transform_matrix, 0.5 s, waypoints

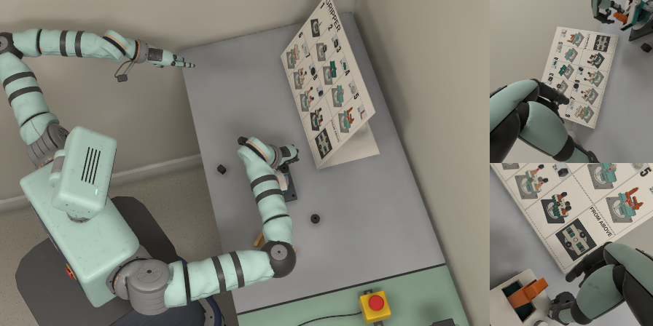R 571 -86 91, 0 0 -100, 99 -14 0, 22, tips 11 13 105, 13 60 105, 5 36 62. L 477 301 224, 45 8 -89, -64 73 -26, 61, tips 13 11 103, 13 -89 104, 5 -37 63. Base. Camera 74 -784 1838, 21 40 -89, 81 -59 -7
right matrix: 0.139 0.990 0.000 0.571 0.990 -0.139 0.002 -0.086 0.002 -0.001 -1.000 0.091; gripper: 0.022; thumb: 0.011 0.013 0.105; index: 0.013 0.060 0.105; middle: 0.005 0.036 0.062
left matrix: -0.627 -0.635 0.451 0.477 -0.681 0.728 0.080 0.301 -0.379 -0.257 -0.889 0.224; gripper: 0.061; thumb: 0.013 0.011 0.103; index: 0.013 -0.089 0.104; middle: 0.005 -0.037 0.063
base: 0.000 0.000 0.000

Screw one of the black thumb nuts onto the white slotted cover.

right matrix: 0.141 0.990 0.002 0.572 0.990 -0.141 0.002 -0.077 0.002 0.002 -1.000 0.091; gripper: 0.014; thumb: 0.013 0.021 0.104
left matrix: -0.627 -0.635 0.451 0.478 -0.681 0.728 0.079 0.302 -0.378 -0.257 -0.889 0.223; thumb: 0.013 0.010 0.103
